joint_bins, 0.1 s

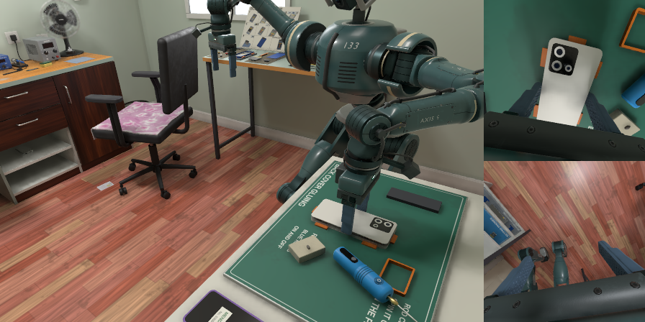R joints -26 135 40 108 -51 82 -138, 398 -251 193, 0 0 -100, 0 -100 0, 110. L joints 99 65 -101 83 94 -88 -52, 489 431 31, 0 1 -100, 94 35 0, 74. Torso joints 253. Base. Camera 967 781 492, -45 -75 -49, -84 54 -5

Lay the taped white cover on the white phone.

128 128 128 128 128 128 128 255 128 128 128 128 128 128 128 207 128 128 128 128
